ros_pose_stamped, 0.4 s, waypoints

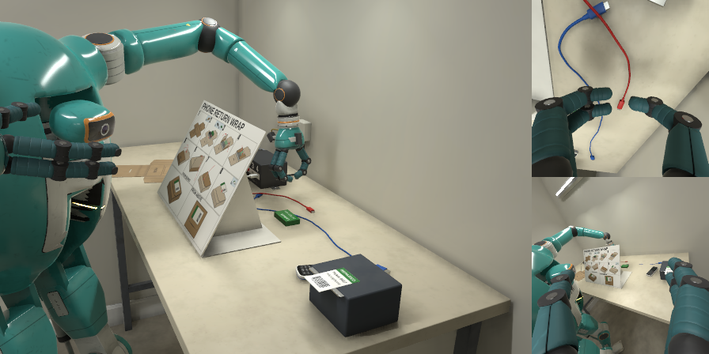R 364 -309 360, 26 96 -9, 92 -28 -27, 126, tips 0 -75 146, 12 74 147, -12 74 147. L 463 432 69, 12 -9 -99, 55 83 -1, 20, tips 0 19 129, 12 -18 130, -12 -18 131. Base. Camera 753 -762 497, -28 90 -32, 95 30 1
right_pose: {position: {x: 0.3643, y: -0.3087, z: 0.3604}, orientation: {x: -0.644, y: -0.363, z: -0.473, w: 0.479}}
right_gripper: {position: 0.1261}
right_thumb: {thumb_x: 0.0000, thumb_y: -0.0749, thumb_z: 0.1456}
right_index: {index_x: 0.0115, index_y: 0.0736, index_z: 0.1467}
right_middle: {middle_x: -0.0115, middle_y: 0.0736, middle_z: 0.1467}
left_pose: {position: {x: 0.4628, y: 0.4321, z: 0.0693}, orientation: {x: 0.289, y: 0.955, z: -0.024, w: 0.069}}
left_gripper: {position: 0.0200}
left_thumb: {thumb_x: 0.0000, thumb_y: 0.0190, thumb_z: 0.1292}
left_index: {index_x: 0.0115, index_y: -0.0180, index_z: 0.1303}
left_middle: {middle_x: -0.0115, middle_y: -0.0182, middle_z: 0.1306}
base: {forward: 0.0000, left: 0.0000, turn_left: 0.000}

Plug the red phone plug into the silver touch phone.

right_pose: {position: {x: 0.3641, y: -0.3088, z: 0.3605}, orientation: {x: -0.644, y: -0.363, z: -0.474, w: 0.479}}
left_pose: {position: {x: 0.5158, y: 0.4059, z: 0.0242}, orientation: {x: 0.402, y: 0.912, z: -0.040, w: 0.076}}
left_gripper: {position: 0.0203}
left_thumb: {thumb_x: 0.0000, thumb_y: 0.0191, thumb_z: 0.1293}
left_index: {index_x: 0.0115, index_y: -0.0181, index_z: 0.1302}
left_middle: {middle_x: -0.0115, middle_y: -0.0183, middle_z: 0.1302}
base: {forward: -0.0001, left: 0.0001, turn_left: 0.000}
